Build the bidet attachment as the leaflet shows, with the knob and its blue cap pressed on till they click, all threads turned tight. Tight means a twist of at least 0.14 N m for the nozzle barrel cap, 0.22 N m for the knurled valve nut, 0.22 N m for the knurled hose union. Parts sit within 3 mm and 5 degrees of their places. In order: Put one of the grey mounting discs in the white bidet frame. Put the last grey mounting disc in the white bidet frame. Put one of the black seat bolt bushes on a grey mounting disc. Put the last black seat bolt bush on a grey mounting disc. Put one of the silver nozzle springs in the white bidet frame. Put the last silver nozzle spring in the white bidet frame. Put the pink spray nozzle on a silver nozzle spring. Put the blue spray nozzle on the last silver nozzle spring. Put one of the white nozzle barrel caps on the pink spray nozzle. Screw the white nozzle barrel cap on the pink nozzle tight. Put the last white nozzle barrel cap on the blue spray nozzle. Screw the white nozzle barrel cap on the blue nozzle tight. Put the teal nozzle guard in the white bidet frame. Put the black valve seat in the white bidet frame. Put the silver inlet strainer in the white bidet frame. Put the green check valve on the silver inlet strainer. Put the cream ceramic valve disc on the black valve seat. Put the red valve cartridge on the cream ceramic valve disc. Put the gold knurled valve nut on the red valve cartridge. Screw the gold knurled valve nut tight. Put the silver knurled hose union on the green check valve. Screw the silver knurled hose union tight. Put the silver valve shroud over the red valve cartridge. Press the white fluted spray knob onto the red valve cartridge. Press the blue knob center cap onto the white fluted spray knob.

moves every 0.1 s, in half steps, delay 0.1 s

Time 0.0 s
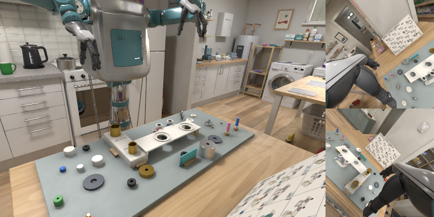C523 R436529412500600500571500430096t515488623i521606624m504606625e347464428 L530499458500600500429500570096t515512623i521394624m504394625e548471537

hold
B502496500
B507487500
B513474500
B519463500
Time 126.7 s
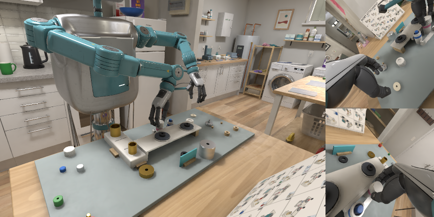C523 R502588419499600498441498419030t514524624i524568626m506569625e454526410 L549580477501600498449502586052t515487624i524420625m506420626e527511568

Ri499493498m501495499
Rt501508498i499495498m501496499
Rt500503500i500498500m500499500
R499500501500498500500t500499500i500501500m499500500
Rt500499500i500501500m499501500
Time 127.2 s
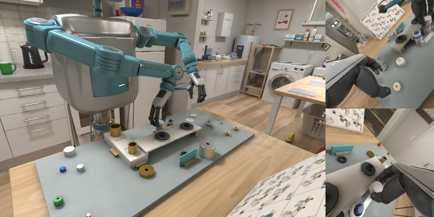C523 R502588419499600498441498420031t515523625i524568626m506569625e454526411 L549579477501600498449502586052t515487624i524420625m506420626e527511568

R500500500500492500500t500498500i500502500m500502500
R500500500501474501500t500498500i500503500m500503500
R500500500500452500500t500496500i499507500m500505500e486504469
R500500500500426500500t500497500e477510450
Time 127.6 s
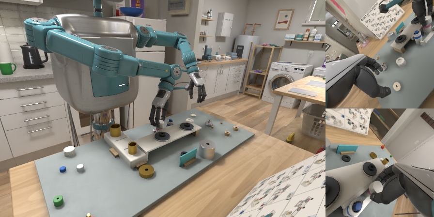C523 R502588419499600498453498412036t515521625i524571626m506572626e454525409 L549579477501600498449502586052t515487624i524420625m506420626e527511568

R500500500500406500500i500503500e466514436
R500500500500396500500e453524429
R500500500500396500500m501500500e446522427
R500500500500396500500t501500500i500499500
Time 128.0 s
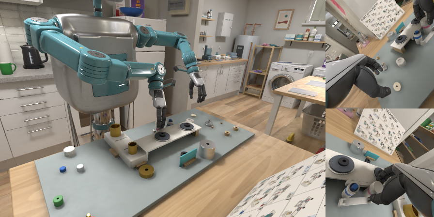C523 R502588419501600498521498402042t515518625i524576626m506575626e446529396 L549579477501600498449502586052t515487624i524420625m506420626e527510568

R499500501500396500500
R499500501500396500500e445462426
R497500500501396501500
R499500499501396501500e443458441
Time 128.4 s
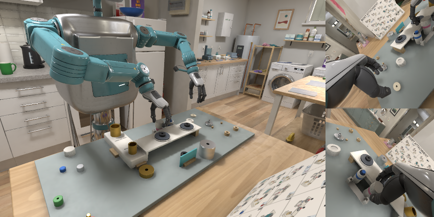C523 R502588419502600498584497446042t515518625i524575626m507575626e435525380 L549579477501600498449502586052t515487624i524420625m506420626e527511568

R500500500501396501500
R500500500503404500500e472444471
R499500499504412501500
R501500496503426500500
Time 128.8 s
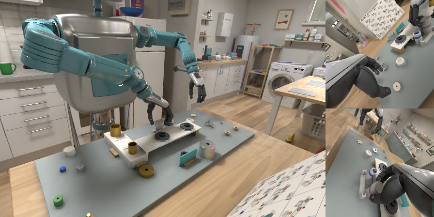C523 R501588420502600500598498518042t515518625i524575626m507575626e425515371 L549579477501600498449502586052t515487624i524420625m506420626e527511568

R506498497503444500500
R506496497500456500500e517476512
R506496497499460499500e493526496
R500500497500458500500
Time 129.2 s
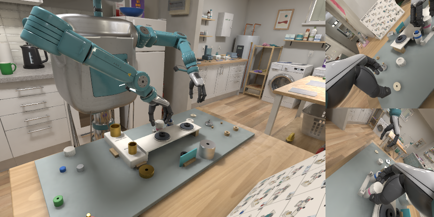C523 R501588420502600501582498557042t515518625i524575626m507575626e428504372 L549579477501600498449502586052t515487624i524420625m506420626e527511568

R500502497500448500500e487582498
R500502500500434500500e498598513
R499502499500422500500
R500500500500410500500
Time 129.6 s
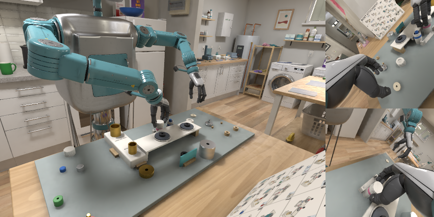C523 R501588419501600502551498586041t515518625i524575626m507575626e426521372 L549579477501600498449502586052t515487624i524420625m506420626e527511568

R501500501500400500500
R501500501499394501500
R500500500497396500500
R500500500497416500500
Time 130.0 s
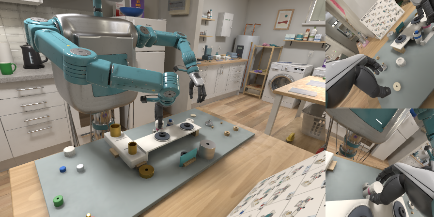C523 R501588419499600503479497598041t515518625i524575626m507575626e440527386 L549579477501600499449502586052t515487624i524420625m506420626e527511568

R500500500497442500500
R501500499497468500500
hold
hold
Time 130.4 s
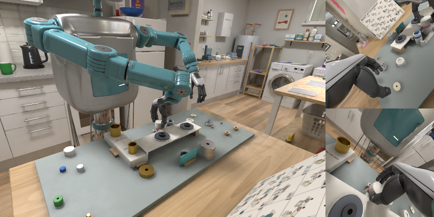C523 R501588419499600503446496584041t515518625i524575626m507575626e451525403 L549579477501600498449502586052t515487624i524420625m506420626e527511568

R500500497497500500500
hold
Rt500503500i500496500m500497500
Rt500506500i500494500m500494500
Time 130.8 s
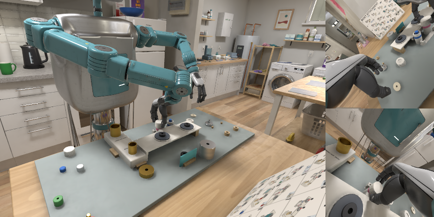C523 R501588419498600502445497584041t515518625i524575626m507575626e451525403 L549579477501600498449502586052t515487624i524420625m506420626e527511568

Ri500494500
Rt500502500i500493500m500494500
Rt500499500i500493500m500494500
Ri500496500m500499500
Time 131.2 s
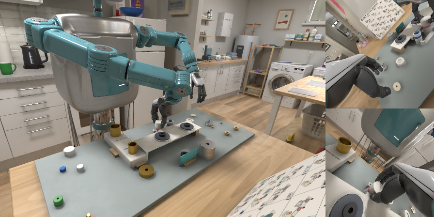C523 R501588419498600502445498584032t515521625i524568626m507569626e451525403 L549579477501600498449502586052t515487624i524420625m506420626e527511568

R500500500t500508499i499497499m499498499
Rt501516497i499496498m499496498
Rt501520495i499493497m499493497
R501500501500512500500t501518496
R500498503500528500500i499491498m500491497
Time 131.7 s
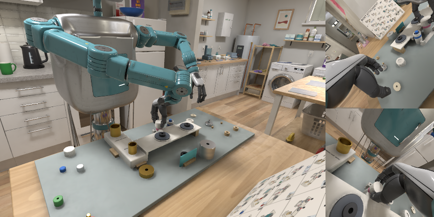C523 R501588419498600502445498584029t516523625i524567626m506568626e451525403 L549579477501600498449502586052t515487624i524420625m506420626e527511568

R499498501500548500500e460500430
R500500500500568500500
R500500500500584500500
R500500500501594499500e418502412
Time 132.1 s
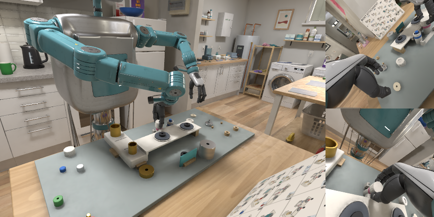C523 R501588419499600501477498597029t515523625i524566626m506568625e443526390 L549579477501600498449502586052t515487624i524420625m506420626e527511568

R501500499501600499500
R501500499501598499500
R501500499500584497500e454458455
R501500499500570497500
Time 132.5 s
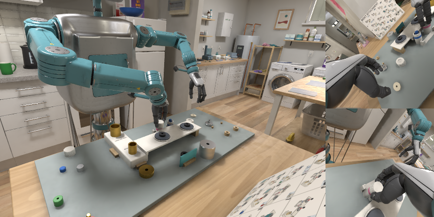C523 R501588419500600501547499589029t515523625i524566626m506568625e427524374 L549579477501600498449502586052t515487624i524420625m506420626e527511568

R500500497500562500500
R500500500501560501500e487484490
R499500501503560500500e478528491
R499500501501562499500
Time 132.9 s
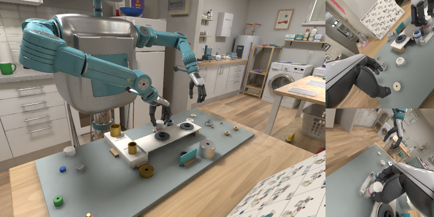C523 R501588419501600501583499556029t515523625i524566626m506568626e424516370 L549579477501600498449502586052t515487624i524420625m506420626e527511568

R500500500500570500500
R501500499499584501500
R501500499499596499500
R501500499499602499500
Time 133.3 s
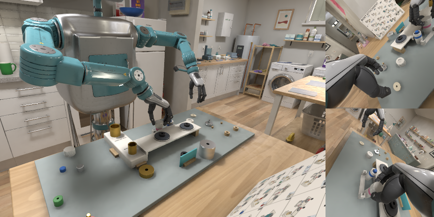C523 R501588420502600501600498507029t514523625i524566626m506568626e421526371 L549579477501600498449502586052t515487624i524420625m506420626e527511568

R501500499499602499500t503517496e550542555
R501500499499600501500
R500500497499600501500
R499500499499600501500e555532580
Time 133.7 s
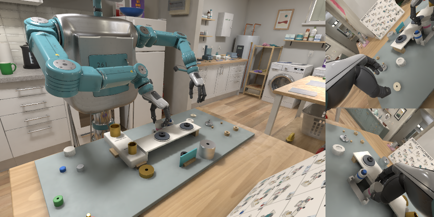C523 R502588419502600499578498437029t515523625i524566626m506568626e431536382 L549579477501600498449502586052t515487624i524420625m506420626e527510568

R499500501499600501500e560512579
R499500501499600501500e564474569
R499500501499600501500e568440562
R497500500500600503500e563432562
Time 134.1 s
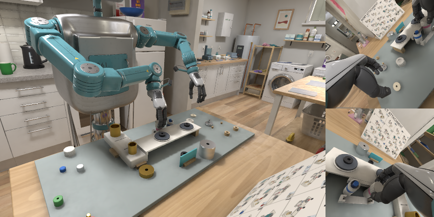C523 R502588419502600498524498403029t515523625i524566626m506568626e443537397 L549579477501600499449502586052t515487624i524420625m506420626e527511568

R497498500500594503500e547446560
R499498501500578503500e532468556
R499498501499554501500
R499498501500526500500
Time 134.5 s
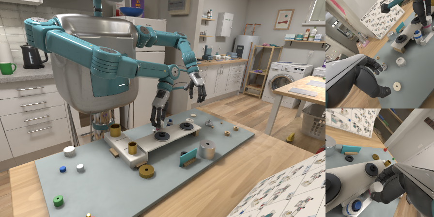C523 R502588419499600497450497413029t515523625i524566626m506568626e453526409 L549579477501600498449502586052t515487624i524420625m506420626e527511568

hold
hold
hold
hold
R497498503e504490499
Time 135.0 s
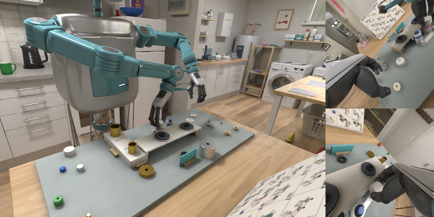C523 R502588419499600498440497420029t515523625i524566626m506568626e454526411 L549579477501600498449502586052t515487624i524420625m506420626e527511568

hold
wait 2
Rt501510498i499495498m500495498
Rt500501500i500499500m500499500
R500496500500498500500t500499500i500501500m500501500
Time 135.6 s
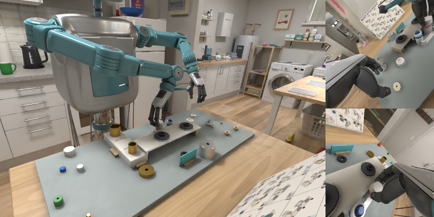C523 R501588419499600498441497420029t516523625i524566626m506568626e454525411 L549579477501600498449502586052t515487624i524420625m506420626e527511568

R500498500500492500500t500499500i500502500m500502500
R500498500500474500500t500498500i500502500m500502500
R500500500500452500500t500498500i500502500m500503500e486508469
R500500500500426500500t500494500i500507500m500505500e474520450
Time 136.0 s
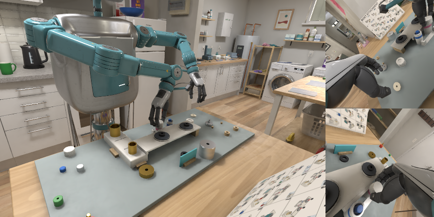C523 R501588419499600497448497414034t516521625i524569626m506570626e454525409 L549579477501600498449502586052t515487624i524420625m506420626e527511568

R500500500500406500500t500496500i500506500e464524437
R500502500500398500500t500499499m500502499e454524430
R499502501500396500500e447522428
R499500501500396500500t500502500
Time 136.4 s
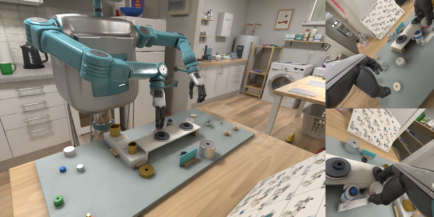C523 R501588419501600497511497401043t515517625i524575626m506575626e446529396 L549579477501600498449502586052t515487624i524420625m506420626e527511568

R500500500501396501500e443488424
R500500500501396501500
R500500500500396500500
R499500501500396500500e443458441
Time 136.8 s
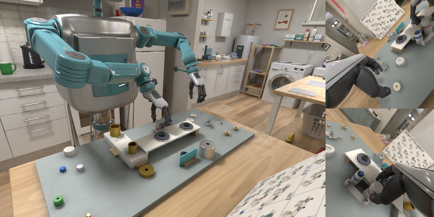C523 R501588419502600498572498430041t516518625i524575626m506575625e434528380 L549579477501600498449502586052t515487624i524420625m506420626e527511568

R500500500501396501500
R499500499503402503500
R499502499504410501500e489438483
R501500499503424500500
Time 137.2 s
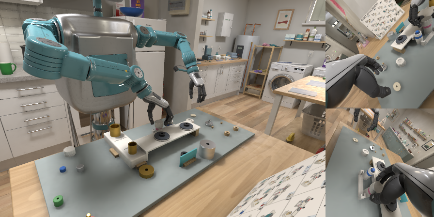C523 R501588420502600499599498510041t516519625i524575626m506575625e424518370 L549579477501600498449502586052t515487624i524420625m506420626e527511568

R503496497503442500500
R504498496501452501500e513474507
R506498497500454500500e501524501
R503500500500448500500e490566498
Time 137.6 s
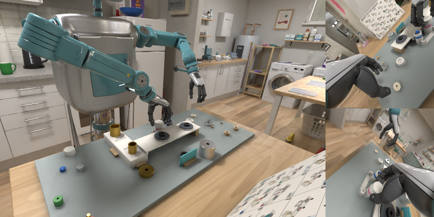C523 R501588420501600501583498555041t516519625i524575626m506575625e426508371 L549579477501600498449502586052t515487624i524420625m506420626e527511568

R499500499500436500500e494590508
R499500499500426500500e508588526
R500502500500416500500
R500502500500406500500
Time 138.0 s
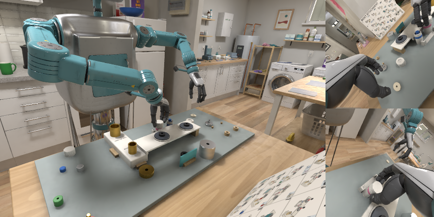C523 R501588419501600502550498586041t516519625i524575626m506575625e426524373 L549579477501600498449502586052t515487624i524420625m506420626e527511568

R501500501500410500500
R501500501500430500500
R500500500497458500500
R499500499497482500500
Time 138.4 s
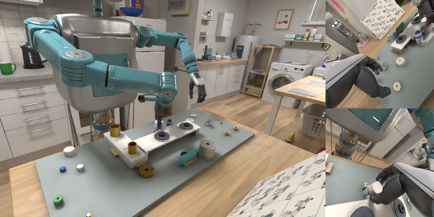C523 R501588420499600504491496599041t516519625i524575626m506575625e439528386 L549579477501600499449502586052t515487624i524420625m506420626e527511568

hold
R501500499
hold
hold
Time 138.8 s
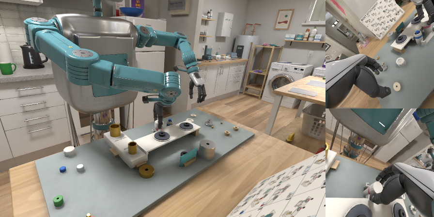C523 R501588419499600503483497598041t516519625i524575626m506575625e441528388 L549579477501600498449502586052t515487624i524420625m506420626e527511568

hold
hold
R501502499
hold
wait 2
